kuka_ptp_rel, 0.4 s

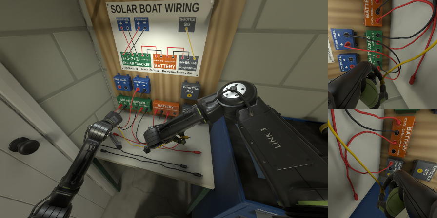R joints 100 3 -124 101 64 -107 80, 447 -126 109, -7 -82 -57, 100 -3 -8, 2, tips 18 35 105, 18 59 108, 7 45 63, -10 43 56, -22 42 51. L joints 21 26 -17 113 1 -72 -26, 563 288 113, 46 60 -66, -82 56 -6, 3, tips 17 -34 106, 19 -58 108, 7 -45 64, -10 -43 57, -21 -42 52. Torso joints 404. Base. Head -2 39. Camera 108 -1 584, 77 -3 -63, -3 -100 0

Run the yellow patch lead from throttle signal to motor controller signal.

R: PTP_REL {A1 5.14, A2 6.43, A3 -1.11, A4 8.59, A5 -7.05, A6 7.27, A7 -13.43}
R: GRIP(0.0)
L: PTP_REL {A1 3.27, A2 -2.63, A3 -4.77, A4 3.73, A5 8.22, A6 1.52, A7 -4.41}
L: GRIP(0.0)
L: SET_index({index_x 0.0, index_y -1.0, index_z -0.1})
SET_torso({t1 1.5})
